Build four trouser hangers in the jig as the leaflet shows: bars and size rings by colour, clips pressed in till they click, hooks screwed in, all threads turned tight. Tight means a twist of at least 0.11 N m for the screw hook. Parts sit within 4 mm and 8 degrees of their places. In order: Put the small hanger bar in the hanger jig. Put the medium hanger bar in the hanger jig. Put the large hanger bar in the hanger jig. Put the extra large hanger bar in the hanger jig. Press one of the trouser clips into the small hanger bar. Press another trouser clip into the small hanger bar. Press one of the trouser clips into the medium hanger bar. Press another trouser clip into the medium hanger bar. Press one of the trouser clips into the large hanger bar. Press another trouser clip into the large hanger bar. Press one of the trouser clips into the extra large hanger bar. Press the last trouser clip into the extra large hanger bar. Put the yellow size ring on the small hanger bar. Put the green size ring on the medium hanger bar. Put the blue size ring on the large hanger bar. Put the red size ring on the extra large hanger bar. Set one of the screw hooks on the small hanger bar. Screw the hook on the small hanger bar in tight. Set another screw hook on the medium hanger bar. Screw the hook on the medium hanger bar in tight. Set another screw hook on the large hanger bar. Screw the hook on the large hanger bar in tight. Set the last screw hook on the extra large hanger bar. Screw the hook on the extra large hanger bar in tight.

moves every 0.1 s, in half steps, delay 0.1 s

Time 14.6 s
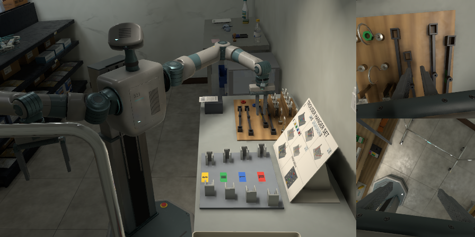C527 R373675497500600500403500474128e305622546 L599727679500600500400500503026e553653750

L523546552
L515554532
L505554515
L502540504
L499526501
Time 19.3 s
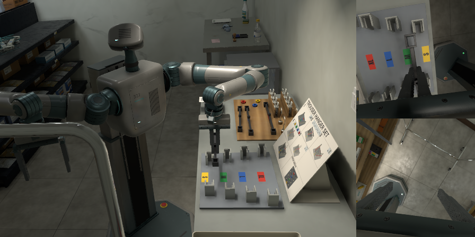C527 R373675497500600500403500474128e305622546 L523711565500600501400500508009e580651628

L474540466
L489532485
L496522496
hold
hold
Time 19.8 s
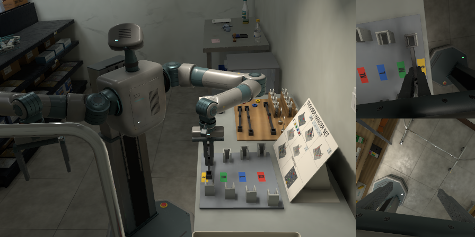C527 R373675497500600500403500474128e305622546 L517719557500600500400500509009e575656619

hold
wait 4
L500498506
hold
hold
L502498504
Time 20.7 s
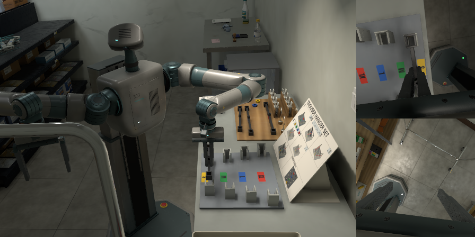C527 R373675497500600500403500474128e305622546 L517719557500600500400500509009e575656619

hold
hold
hold
L499508501
L500518500
L500526500
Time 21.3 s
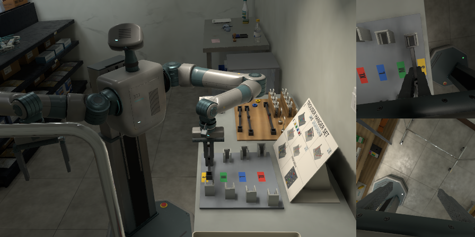C527 R373675497500600500403500474128e305622546 L517720557500600500400500509009e575656619

L500528500
L499528501
L497528503
L500522503
L500516503
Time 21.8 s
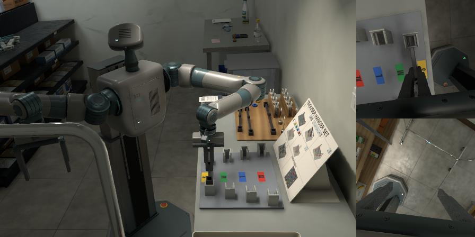C527 R373675497500600500403500474128e305622546 L517726557500600500400500508009e575661619

hold
hold
hold
L500500503500500500521
hold
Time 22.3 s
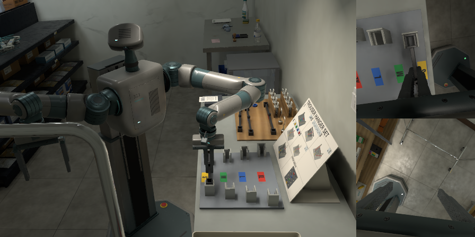C527 R373675497500600500403500474128e305622546 L517728557500600500400500509011e575662619

hold
hold
L499490501
L500476503e498476496
L503450508e503464503
L510422519e511448515
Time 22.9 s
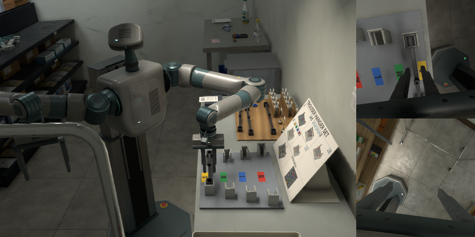C527 R373675497500600500403500474128e305622546 L517727557500600500400500509030e575661619

L524414542
L543428573500502500500
L558454597
L568474611
L569488615501502501496
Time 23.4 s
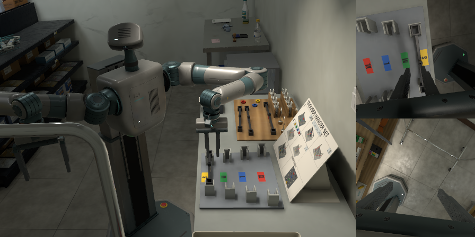C527 R373675497500600500403500474128e305621546 L523712567500600500400500509030e581651630

L571494616
L571498616501504499500
L571498616
L569500618
L571500616501502501500e499500652
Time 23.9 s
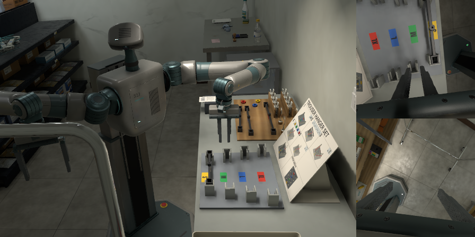C527 R373675497500600500403500474128e305621546 L539711592500600499401500511026e588652660

L569500615501502501500e491500655
L569498615e481500657
L567498618501502499500e471502653
L567498618501502499500
L562500619
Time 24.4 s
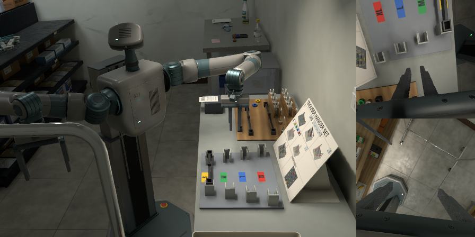C527 R373675497500600500403500474128e305622546 L554711616500600499401500513026e586652695

L558500621500502500500
L554500623500504500500
L549498626
L539498628501502499500
L531498631501502499500
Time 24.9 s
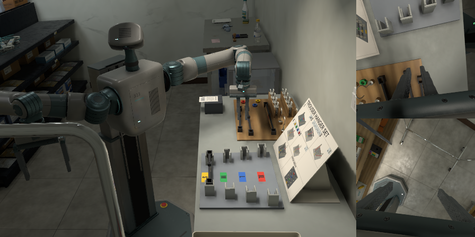C527 R373675497500600500403500474128e305621546 L567711643499600499401500515026e573653727

L521498633
L512498634501502499500
L504506632501502499500e390498600
L495522626e386500589
L492546605e401506573
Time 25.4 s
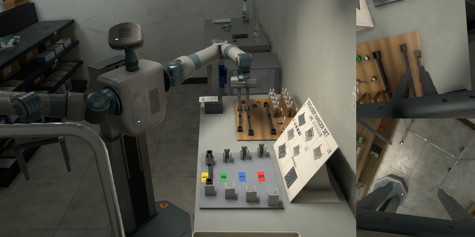C527 R373675497500600500403500474128e305621546 L572711671500600499401500516026e550652753

L492568576501502499500
L496576544
L499566523
L501546508
L500528503500500500500
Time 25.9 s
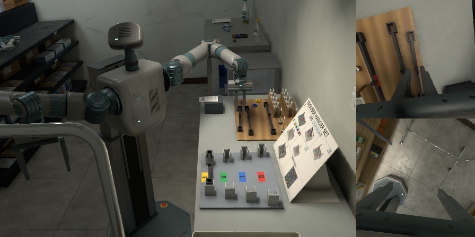C527 R373675497500600500403500474128e305621546 L571724687500600500402500518026e535653764

L499516501
hold
hold
hold
hold
hold
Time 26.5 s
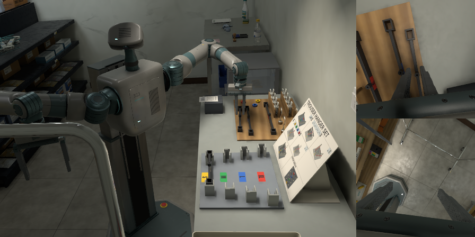C527 R373675497500600500403500474128e305621546 L571728687500600500402500518026e535652764

L499500499
hold
hold
L499498499
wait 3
L499510501500498500500
L499522501500496500500
L497536503
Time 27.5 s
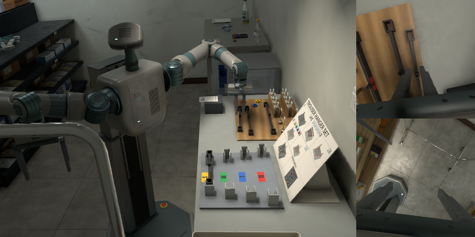C527 R373675497500600500403500474128e305621546 L571729687500600500402500517026e535652764

L499544501500496500500
L499544501500498500500
L500536500
L500524500
L500516500
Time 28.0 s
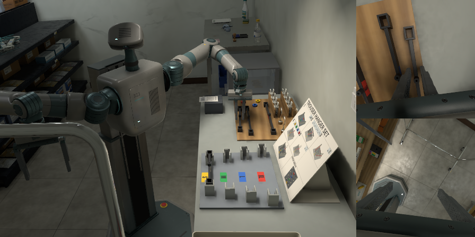C527 R373675497500600500403500474128e305621546 L570737687500600500401500515026e537652763

hold
hold
hold
L499498501500500500474
hold
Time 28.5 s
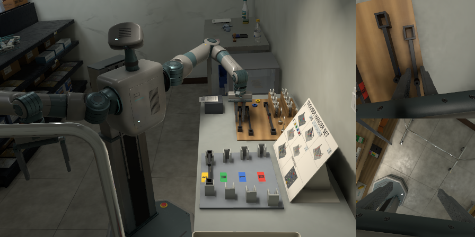C527 R373675497500600500403500474128e305621546 L571740687500600500401500515026e537652762

hold
hold
L500500500
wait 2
L499482501e495506503
L499462501e489506506
L499426499e488504505
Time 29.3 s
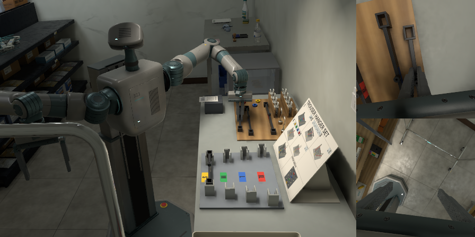C527 R373675497500600500403500474128e305621546 L571738687500600500401500515009e537652762

L500396494e493502502
L500376482e511504494
L502376462
L504402426501498501500
L505434395
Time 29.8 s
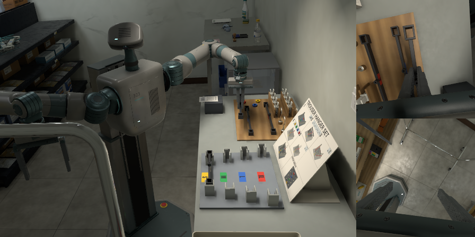C527 R373675497500600500403500474128e305621546 L571715683501600500401501515009e537653762

L501466372
L495484364
L482496364500498500500
L473498364
L465498365497498500500
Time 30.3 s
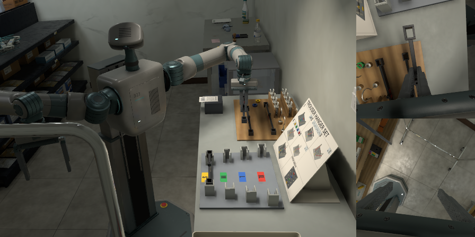C527 R373675497500600500403500474128e305621546 L570709655500600501401500513009e562653741

L461498366497498500500
Re500502500 L457498368e576496357
L455498370e566490350
L454498368499498499500
L454498368
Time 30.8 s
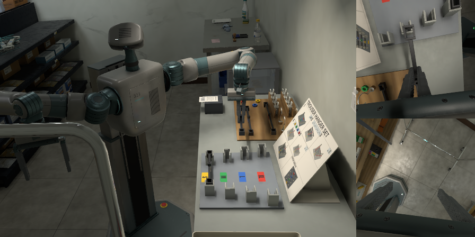C527 R373675497500600500403500474128e305621546 L562709626500600501401500512009e581653710

L452498370499498501500
L454498371499498501500
L454498371
L455498370499498499500
L455498370
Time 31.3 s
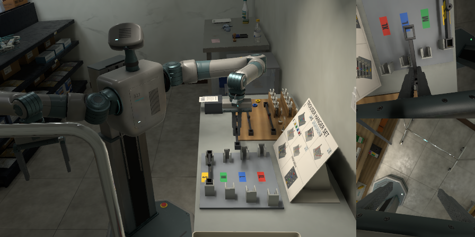C527 R373675497500600500403500474128e305622546 L552709597500600501401500511009e589652675

L454500371497498500500e484494355
L454502371497498500500e478494363
L455506372497498500500
L460518382
L465530397
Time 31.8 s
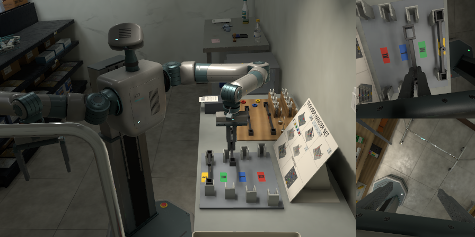C527 R373675497500600500403500474128e305622546 L542710568500600501400500509009e585651643

L474540426
L484542454
L493534481
L500522494
hold
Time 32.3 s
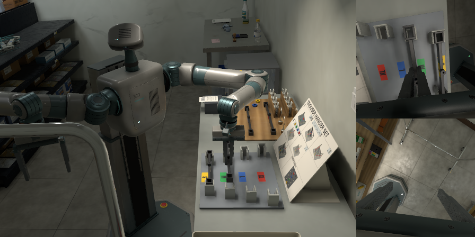C527 R373675497500600500403500474128e305622546 L537718555500600500400500509009e580656628

L500504503
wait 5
L499498504
hold
L500498506
hold
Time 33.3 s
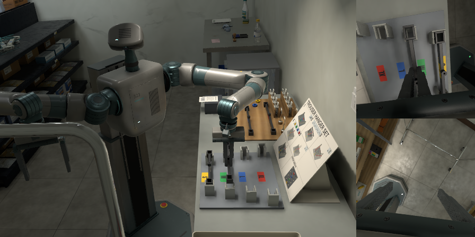C527 R373675497500600500403500474128e305622546 L537719555500600500400500509009e580657628

hold
hold
L500506503500498500500
L500516503
L500526503
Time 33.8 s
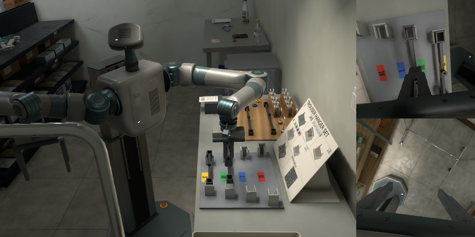C527 R373675497500600500403500474128e305622546 L537720555500600500400500508009e580657629

L500528503
L500530503
L500528503
L500522503
L500514503
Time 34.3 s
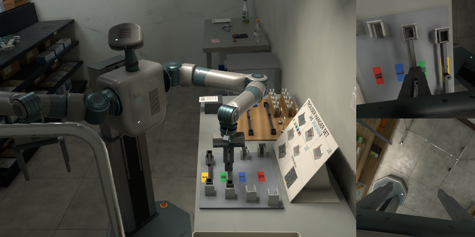C527 R373675497500600500403500474128e305622546 L537727555500600500400500508009e580661629

hold
hold
hold
L500500503500500500521
hold
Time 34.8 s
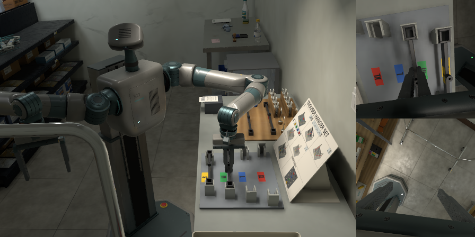C527 R373675497500600500403500474128e305622546 L537728555500600500400500508009e580662629

hold
hold
L499490501
L499474501
L502450510e503464503
L507422522
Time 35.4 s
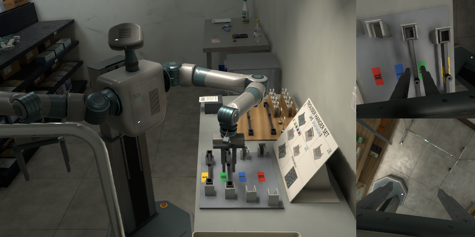C527 R373675497500600500403500474128e305622546 L537727555500600500400500508030e580662629

L520416547
L532430579
L543454605
L548474620
L552488626501500501496
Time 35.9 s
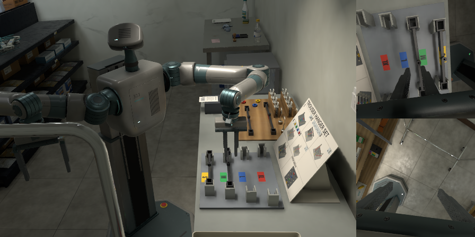C527 R373675497500600500403500474128e305622546 L542712566500600499400500508030e584653640

L552496626
L552498626
L552500626e504498637
L552498626501502499500
L552498626
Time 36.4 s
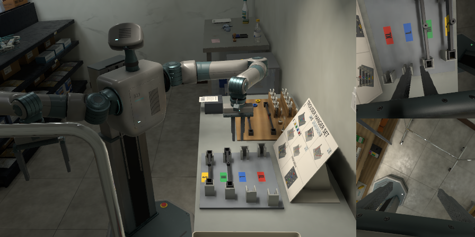C527 R373675497500600500403500474128e305622546 L554711593500600500400500508026e589653670

L550500624
L550500624
L549500626
L549498626
L546498629
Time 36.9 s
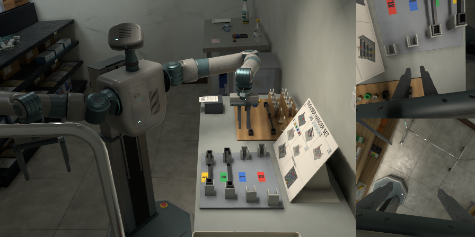C527 R373675497500600500403500474128e305622546 L565711620500600499400500509026e584654702

L545498628501502501500
L542498628
L539500628
L535500630501500499500
L532500630
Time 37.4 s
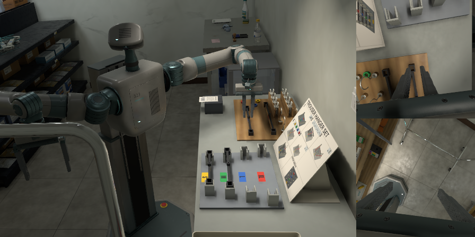C527 R373675497500600500403500474128e305622546 L575711647499600500401499510026e570654732

L529508630
L527526626
L524546609e419498573
Re499504499 L518566583501502499500e438502552
L510572555
